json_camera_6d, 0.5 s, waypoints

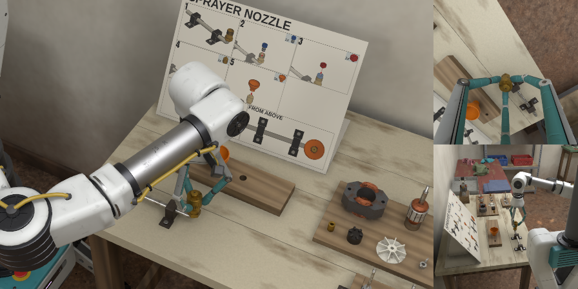R -43 109 1333, -4 68 73, -100 -6 -1, 24, tips 0 -18 199, 16 9 199, -17 9 199. Camera 1123, 5 -69 -73
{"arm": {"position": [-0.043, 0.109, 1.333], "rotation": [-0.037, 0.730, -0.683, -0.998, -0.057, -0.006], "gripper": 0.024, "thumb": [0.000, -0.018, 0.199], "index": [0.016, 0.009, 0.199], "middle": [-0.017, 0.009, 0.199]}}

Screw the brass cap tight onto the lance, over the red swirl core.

{"arm": {"position": [-0.044, 0.108, 1.332], "rotation": [-0.970, 0.146, -0.195, -0.240, -0.717, 0.655], "gripper": 0.010, "thumb": [0.000, -0.005, 0.196], "index": [0.000, 0.003, 0.194], "middle": [0.000, -0.001, 0.193]}}
